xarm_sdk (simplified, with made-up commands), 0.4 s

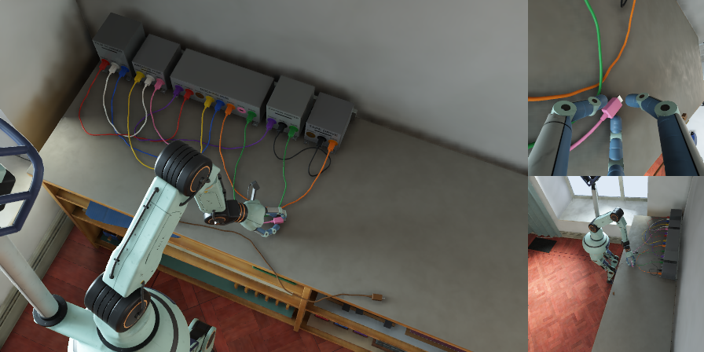R 425 -253 841, 39 -62 -68, -56 -75 36, 31, tips 0 -23 146, 21 12 147, -21 12 147. Base. Camera -199 -447 2512, 40 15 -90, 36 -93 0
arm.set_servo_cartesian([425.4, -253.1, 841.5, 152.2, -40.0, -18.3])
arm.set_gripper_position(188)
arm.move_thumb(0.0, -22.8, 146.4)
arm.move_index(21.2, 12.2, 146.6)
arm.move_middle(-20.6, 12.1, 146.6)
base.move(0.0, 0.0, 0.0)

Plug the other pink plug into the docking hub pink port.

arm.set_servo_cartesian([424.6, -253.1, 837.9, 152.2, -39.7, -18.3])
arm.set_gripper_position(77)
arm.move_thumb(0.0, -15.4, 146.4)
arm.move_index(14.1, 7.9, 146.2)
arm.move_middle(-13.4, 8.1, 146.0)
base.move(0.1, 0.0, 0.0)
